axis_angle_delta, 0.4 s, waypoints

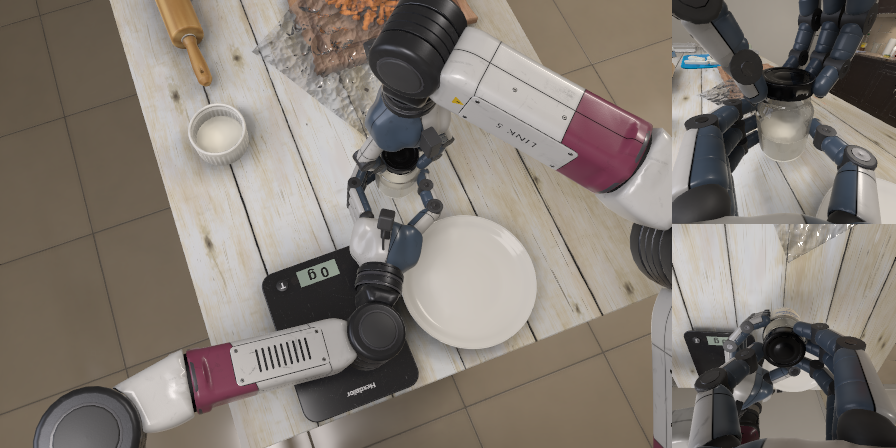R 679 -157 162, 0 -4 -100, 15 -99 4, 43, tips 0 -31 144, 23 19 146, 0 30 146, -23 19 146. L 674 -156 104, 85 -51 -14, -52 -86 0, 52, tips 0 35 144, 23 -35 146, 0 -34 146, -23 -33 146. Camera 407 28 830, 30 -10 -95, -35 -94 -1

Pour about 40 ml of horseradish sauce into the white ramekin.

right position: 0.1 0.1 -0.3; rotation: 0.01 -0.02 -1.00 48.7; gripper: 2.8; thumb: 0.0 3.1 -1.1; index: 0.0 -1.7 -0.6; middle: 0.0 -2.1 -0.6; ring: 0.0 -1.7 -0.6
left position: 0.0 -0.1 0.2; gripper: 3.7; thumb: 0.0 -3.3 -1.1; index: 0.0 1.8 -0.4; middle: 0.0 1.8 -0.4; ring: 0.0 1.9 -0.4
